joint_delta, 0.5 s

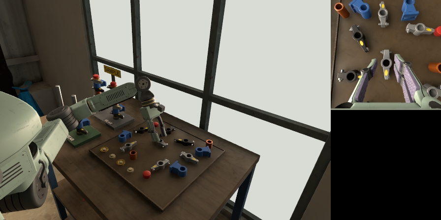R joints -34 86 71 86 73 95 56, 750 -170 878, -16 -40 -90, -93 37 0, 43. Torso joints 580. Base. Camera 0 -486 1443, 82 32 -47, 37 -93 2

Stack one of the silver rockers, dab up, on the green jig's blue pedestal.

R493482515510515486505500 B500500500
